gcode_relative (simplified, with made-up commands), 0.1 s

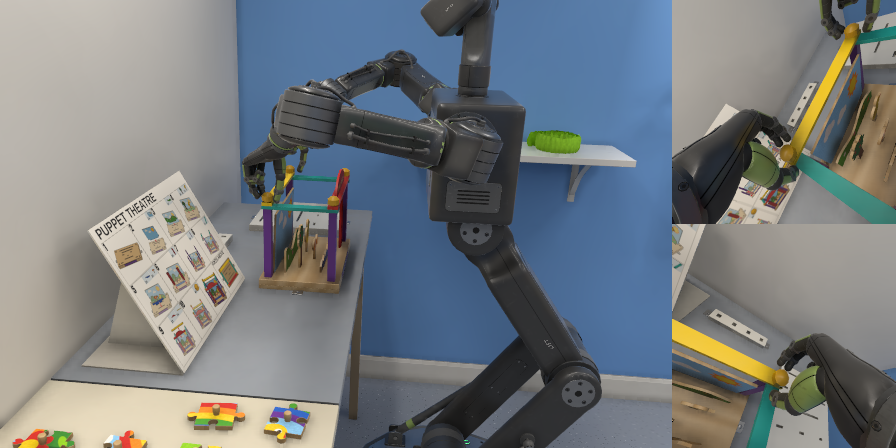R 457 -253 1027, 0 0 -100, 99 -10 0, 37, tips 15 20 124, 24 73 125, 7 73 126, -10 41 66, -21 39 59. L 458 16 1027, 0 0 -100, -83 56 0, 37, tips 15 -21 125, 24 -73 125, 6 -73 125, -10 -40 66, -21 -39 60. Base. Camera 166 1315 1413, 10 -94 -32, -99 -11 2

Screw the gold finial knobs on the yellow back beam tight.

T1 G91 G1 X0.0 Y0.0 Z0.0 A0.0 B0.0 C9.0 S37.5
T2 G91 G1 X0.3 Y-0.3 Z-0.1 A0.0 B0.0 C8.8 S36.5
